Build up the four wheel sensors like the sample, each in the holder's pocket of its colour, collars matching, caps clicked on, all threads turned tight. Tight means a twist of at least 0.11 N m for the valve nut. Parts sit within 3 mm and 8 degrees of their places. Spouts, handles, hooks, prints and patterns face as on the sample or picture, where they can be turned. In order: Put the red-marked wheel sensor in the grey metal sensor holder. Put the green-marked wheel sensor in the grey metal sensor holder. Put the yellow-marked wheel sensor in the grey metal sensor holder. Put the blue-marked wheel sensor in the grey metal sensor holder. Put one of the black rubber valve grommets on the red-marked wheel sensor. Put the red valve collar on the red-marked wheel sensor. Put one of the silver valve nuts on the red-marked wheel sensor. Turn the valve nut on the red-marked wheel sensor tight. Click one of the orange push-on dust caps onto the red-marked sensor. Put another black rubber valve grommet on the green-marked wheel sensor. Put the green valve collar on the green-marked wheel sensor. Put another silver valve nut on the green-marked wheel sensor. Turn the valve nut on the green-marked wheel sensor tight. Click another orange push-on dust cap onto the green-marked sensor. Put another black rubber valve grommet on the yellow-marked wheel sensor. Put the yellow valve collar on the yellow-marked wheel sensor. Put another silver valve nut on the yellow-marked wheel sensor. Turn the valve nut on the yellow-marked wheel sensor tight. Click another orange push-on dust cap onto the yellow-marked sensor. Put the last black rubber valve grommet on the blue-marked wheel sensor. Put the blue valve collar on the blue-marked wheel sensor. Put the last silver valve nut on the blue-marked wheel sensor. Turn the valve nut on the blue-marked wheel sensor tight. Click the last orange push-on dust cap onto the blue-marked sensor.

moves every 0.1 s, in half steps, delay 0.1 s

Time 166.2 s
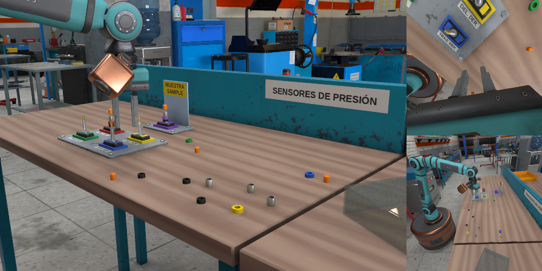C515 R457555482499600501597501524028

R541528381
R536526397498496498500
R529524416
R520524439500496498500
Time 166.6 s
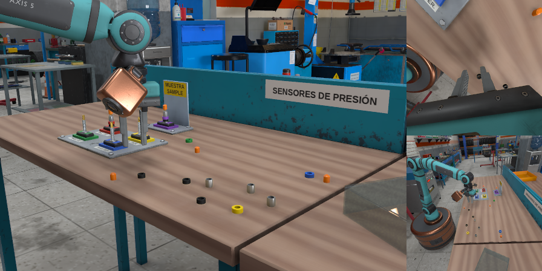C515 R465560461500600500596500527028

R514522458500498500500
R507520476
R503516487
hold
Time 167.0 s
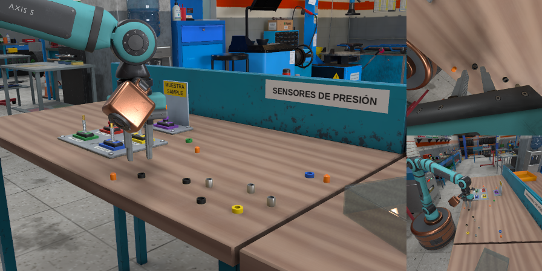C515 R468565452500600501596500528028

R500502498
hold
R498498500
R498498500
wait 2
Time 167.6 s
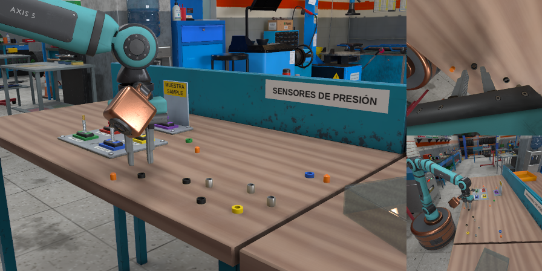C515 R469566452500600500596500528028

hold
hold
R496498503
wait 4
R498504500
R498512500
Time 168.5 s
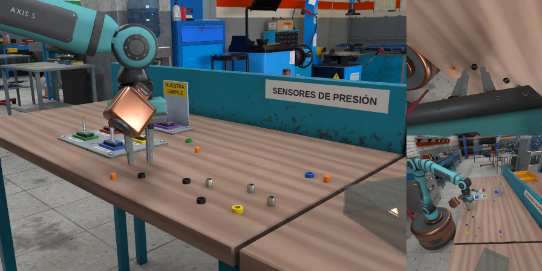C515 R469566452500600500596500528028

R500522500
R500528500
R498526498
R498522498
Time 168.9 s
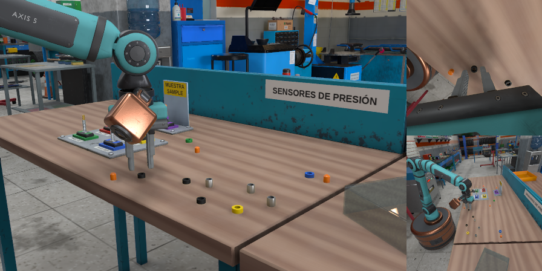C515 R469569452500600500596500528028

hold
R498504500
hold
R498498500
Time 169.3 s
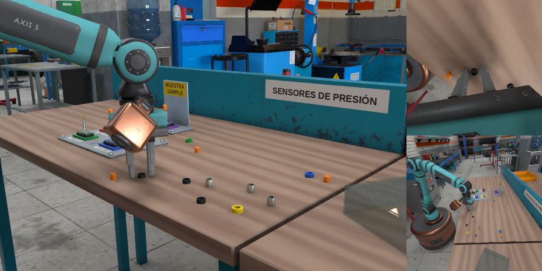C515 R469573452500600500596500528028

hold
R500498500500500500497
hold
R498498500500500500497
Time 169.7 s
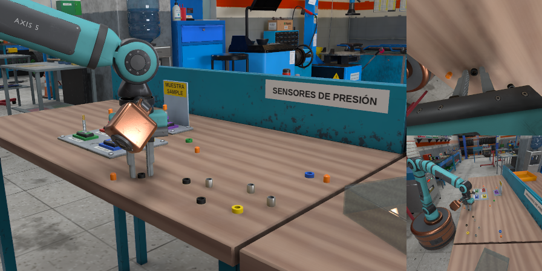C515 R469573452500600500596500528025

hold
R498496500500500500497
hold
R498496498500500498497
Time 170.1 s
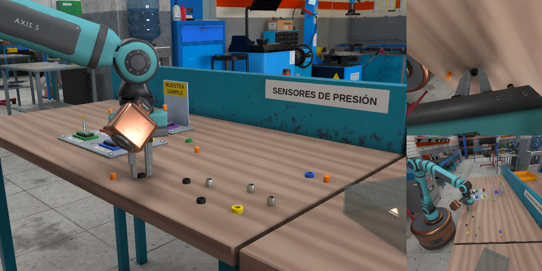C515 R469573452499600500596500528019

R498498498
R498498500500500500497
R498498500
R498498500500500500497
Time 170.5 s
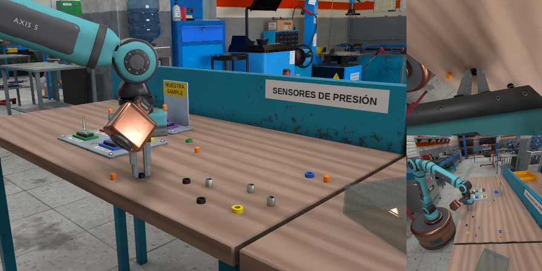C515 R469573452500600500596500528013

hold
hold
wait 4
R498486500
R497472505
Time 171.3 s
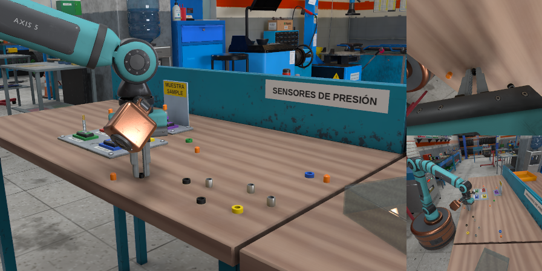C515 R469573452500600500596500528010

R488450519500498500500
R475436536
R458432562500496500500
R444438585500496500500
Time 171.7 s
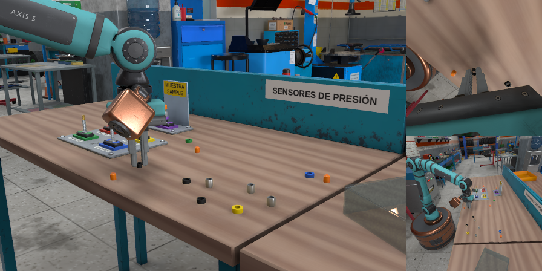C515 R467566455500600500596500529010

R435452601500494500500
R430464607500494500500
R429472609500494500500
R429480611502494502500
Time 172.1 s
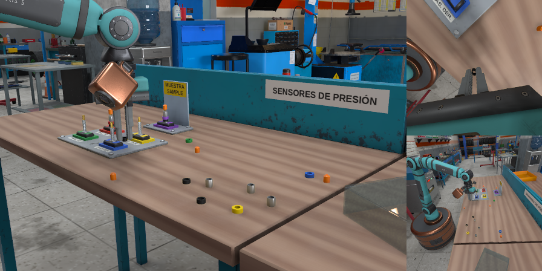C515 R458558468500600500595500531010

R429482611502494502500
R429484611502494502500
R429484611
R429484611500494500500
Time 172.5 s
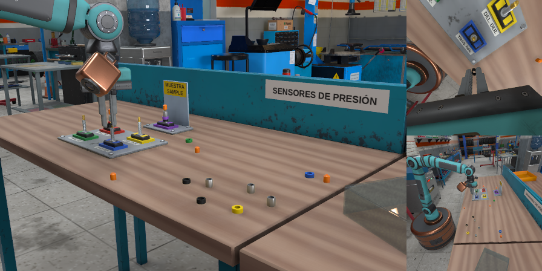C515 R444554490500600500594500535010

R429484609502494500500
R429482609502494500500
R432484604502494502500
R437486597
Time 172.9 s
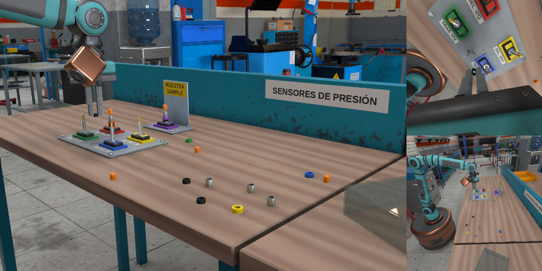C515 R431551510501600500593500538010

R448490582500496502500
R457494566
R467502548502496500500
R476506534
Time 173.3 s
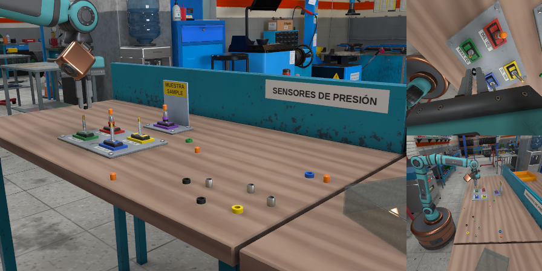C515 R422550524500600499592500540010

R486508519
R494510509
R496508501500500502500
hold
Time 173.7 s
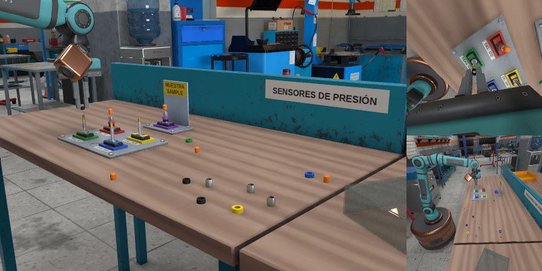C515 R418551530500600500591500541010

hold
R500498498
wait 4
R499496496
hold
hold
R499498496
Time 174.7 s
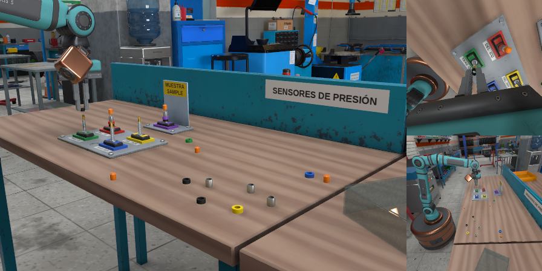C515 R418552530500600500591500541010

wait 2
R500502498
R502506498
R502510498
R499510496500492500500
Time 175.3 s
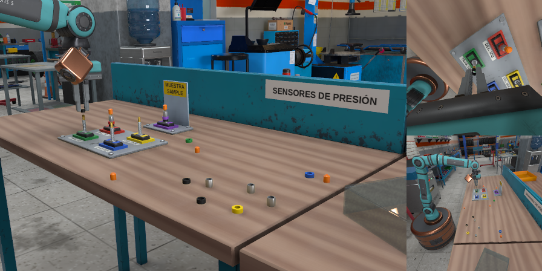C515 R418553530500600500591500541010

R499508496500454500500
R500504498500410500500
R500502498502378500500
R500502498502368500500
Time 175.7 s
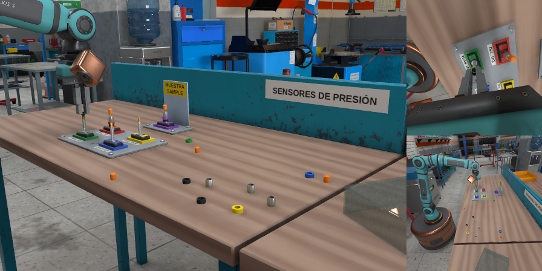C515 R418555530499600500572501569010

R500500498502364498500
R500500498502364498500
R498500498500364498500
R498502498500370500500
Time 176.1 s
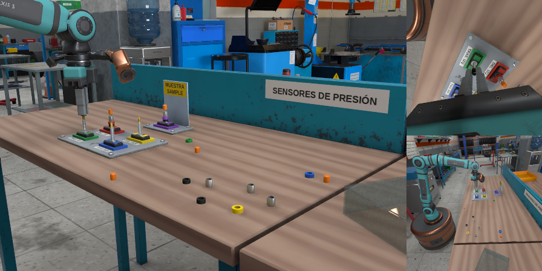C515 R418556530500600500497500600010

R500506498500396500500
R500510498502426500500
R500508498502460500500
R500504498502484500496
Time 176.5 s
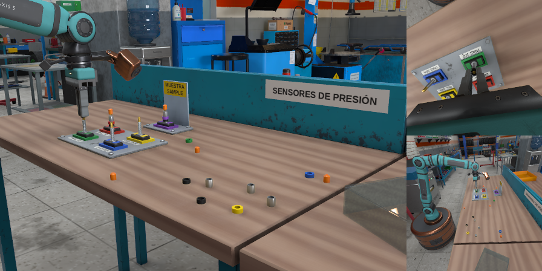C515 R418557530500600500444500583011

R500500498500496500509
R500500498500500500509
R500498498500502500509
R500498498500502500509
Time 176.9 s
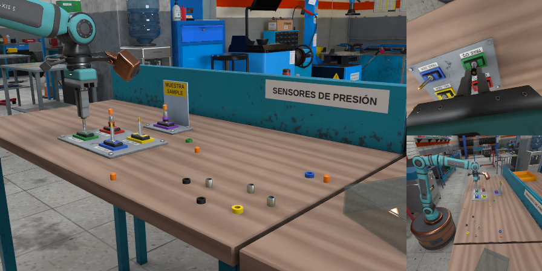C515 R418557530500600500437500578013

R499498496500502500509
R497498496500500500509
hold
R500498498500500500509
R500498498
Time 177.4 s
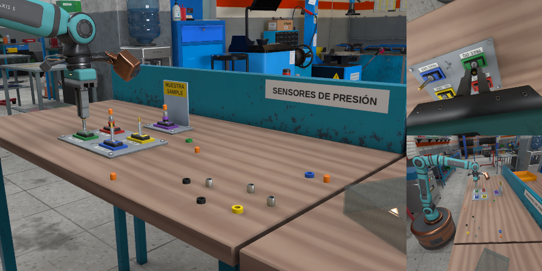C515 R418557530500600500438500578014

R500500498
R500506498502500500509
R500516498
R500528498
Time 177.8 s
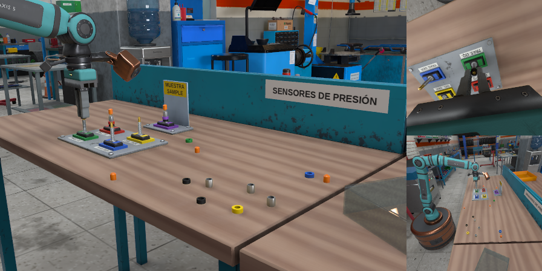C515 R418557530500600500438500578015

R500538498
R500540498
R497536496
R497526496
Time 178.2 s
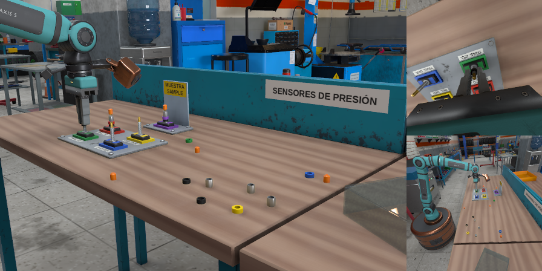C515 R418563530500600500438500578015

R497520496
R500510498
hold
R500502498500500500509
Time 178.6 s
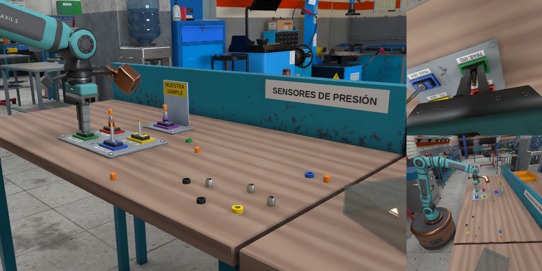C515 R418567530500600500438500578015

hold
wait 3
R500502498500500500517
hold
hold
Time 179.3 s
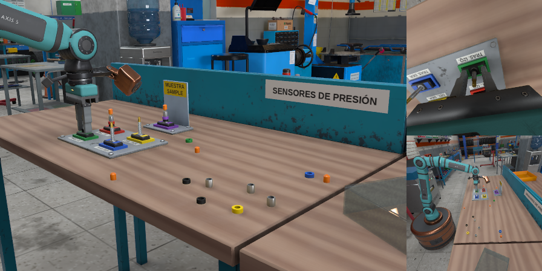C515 R418568530500600500438500578032

hold
R500490498
R500480498
R500458498
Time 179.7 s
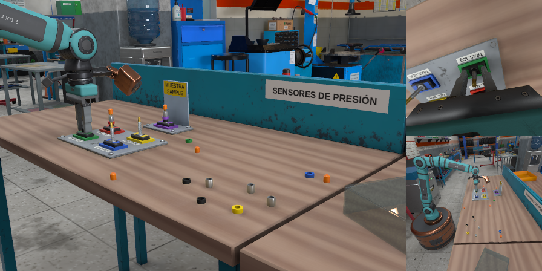C515 R418567530500600500438500578032

R497430496
R497404496
R500386498500498500500
R514390497500496500500
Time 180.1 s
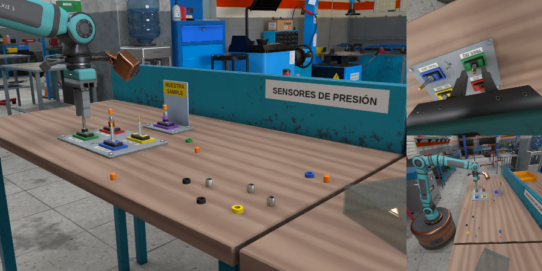C515 R418557530500600500438500578032

R535406493500496500500
R567434486500496500500
R598460480500496500500
R618484477500494500500
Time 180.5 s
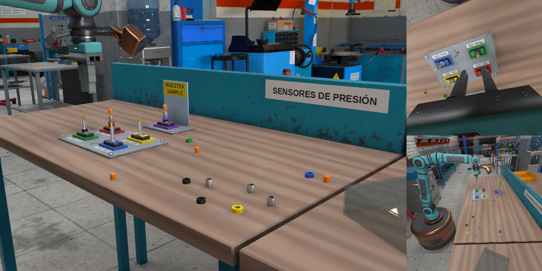C515 R426539529500600500436500577032

R628498475500494500500
R630508477500494500500
R628514477500494498500
R628520475500494498500
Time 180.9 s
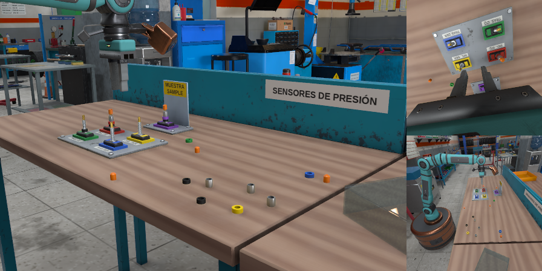C515 R448539526499600500433499574032

R626524476
R624532476500496500500
R620544477500494500500
R610554479
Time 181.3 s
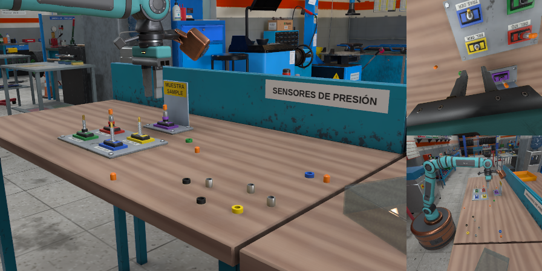C515 R471544522499600500431499572032

R596564482500494498500
R575568486
R553568489500496498500
R531558491
